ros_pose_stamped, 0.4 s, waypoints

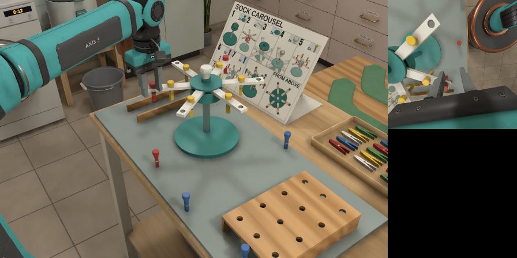R 427 304 235, 0 0 -100, -91 -41 0, 35. Camera 297 -625 807, 20 77 -61, 96 -27 -3
pose: {position: {x: 0.4274, y: 0.3036, z: 0.2353}, orientation: {x: -0.840, y: 0.542, z: -0.001, w: 0.000}}
gripper: {position: 0.0354}

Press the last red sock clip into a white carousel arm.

pose: {position: {x: 0.4066, y: 0.2450, z: 0.1407}, orientation: {x: -0.917, y: 0.399, z: -0.003, w: -0.001}}
